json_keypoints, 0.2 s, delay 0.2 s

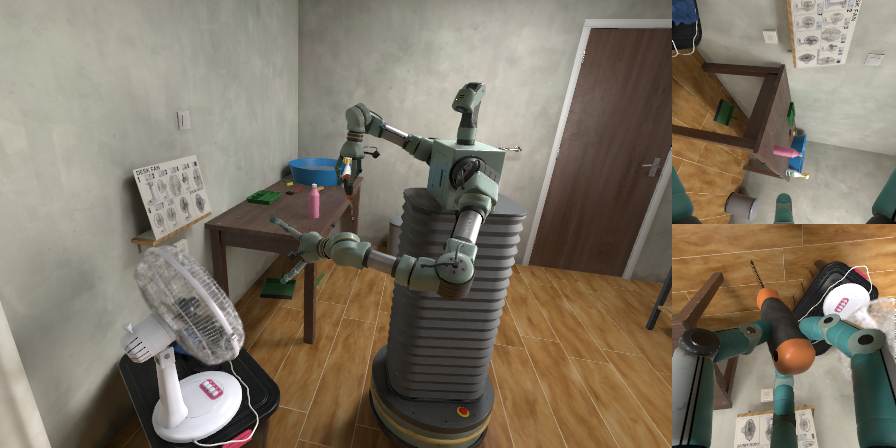R 433 -29 1139, 10 5 -99, 72 68 11, 26, tips 0 -19 145, 20 12 146, -18 11 146. L 619 264 990, 75 -61 -26, 48 23 85, 142, tips 0 109 127, 96 -55 129, -95 -55 129. Base. Camera 472 1260 1443, 0 -94 -35, -100 -2 4
{"right": {"points": [421.1, -35.3, 1258.5, 416.3, -44.4, 1136.7, 449.5, -13.0, 1141.7], "thumb": [0.0, -18.9, 145.2], "index": [19.6, 11.7, 145.9], "middle": [-18.1, 10.8, 146.1]}, "left": {"points": [528.5, 336.4, 1021.3, 657.5, 282.2, 1058.5, 579.5, 245.0, 921.4], "thumb": [0.0, 109.3, 127.2], "index": [95.6, -54.7, 128.8], "middle": [-95.4, -55.2, 128.9]}, "base": [0.0, 0.0, 0.000]}

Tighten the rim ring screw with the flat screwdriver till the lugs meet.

{"right": {"points": [422.1, -33.4, 1258.4, 422.7, -37.4, 1137.5, 444.9, -16.4, 1140.8], "thumb": [2.0, 4.0, 132.3], "index": [-23.3, -5.5, 111.9], "middle": [23.8, -7.3, 111.1]}, "left": {"points": [529.3, 338.2, 1020.2, 658.3, 283.9, 1057.3, 580.2, 246.6, 920.3], "thumb": [0.0, 108.9, 127.1], "index": [95.9, -54.8, 128.5], "middle": [-95.7, -55.3, 128.6]}, "base": [64.8, 99.5, 0.053]}
